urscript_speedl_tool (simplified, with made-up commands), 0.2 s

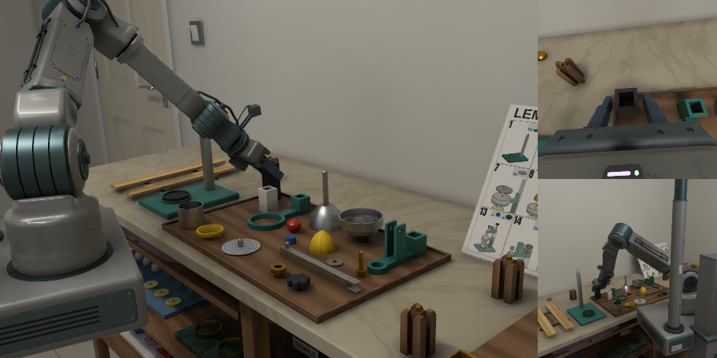R -20 408 1360, 57 71 42, 60 0 -80, 52. Camera 486, -2 30 95, 100 6 0

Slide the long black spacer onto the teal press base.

speedl(in_tool([-0.001, -0.002, 0.001, 0.00, 0.00, 0.00]), a=5)
rq_move(202)
